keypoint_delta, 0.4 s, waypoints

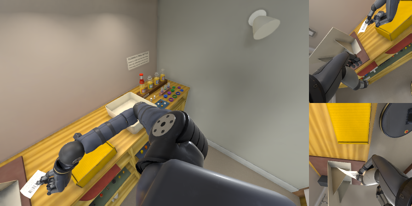R -440 510 120, -93 22 -30, 25 97 -7, 0, tips 15 39 124, 17 49 125, 6 44 65, -10 42 58, -22 41 52. L -407 529 -88, -1 100 -8, 76 -5 -65, 58, tips 15 -10 124, 21 -83 125, 4 -83 125, -13 -83 122, -28 -86 109. Base. Head -72 40. Camera 1552, 0 64 77, 100 0 0

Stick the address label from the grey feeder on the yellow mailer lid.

R500500499499496501501505500t501509497i501495498m500500500r500500500l500500500 L500500500504500496497500502t500500500i500500500m500500500r500500500l500500500 B500500389
